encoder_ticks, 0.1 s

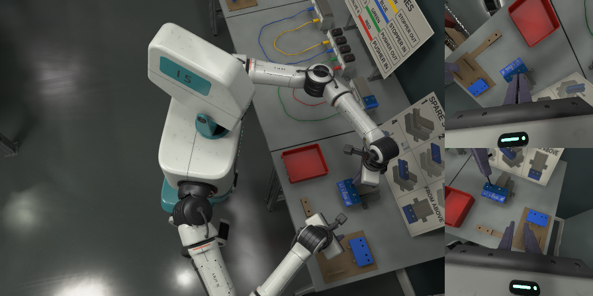R joints 62 59 -59 122 -111 72 23, 496 -176 139, 44 32 -84, 59 -81 1, 24. L joints 91 3 -81 57 -94 98 -129, 550 9 156, 0 0 -100, 5 100 0, 4. Torso joints 392. Base. Camera 205 -489 1432, -9 39 -92, 99 17 -3
2756,2714,1374,3431,780,2871,2305,24,3082,2083,1126,2701,979,3166,585,4,392,0,0,2048

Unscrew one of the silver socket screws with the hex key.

2756,2714,1374,3431,780,2871,2305,24,3080,2083,1121,2702,979,3161,474,0,392,0,0,2048
